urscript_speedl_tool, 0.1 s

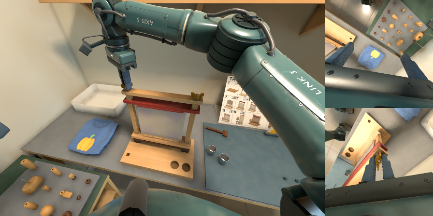R -129 227 387, 0 100 0, -64 0 77, 15. L -341 167 122, 0 100 0, -99 0 -17, 110. Base. Camera 607, 0 66 75, 100 0 0

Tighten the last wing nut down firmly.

speedl(in_tool([0.000, 0.000, 0.000, 0.00, 0.00, 0.00]), a=5) # right
rq_move(255) # right
speedl(in_tool([0.000, 0.000, 0.000, 0.00, 0.00, 0.00]), a=5) # left
rq_move(0) # left
set_base([0.000, 0.000, 0.00])
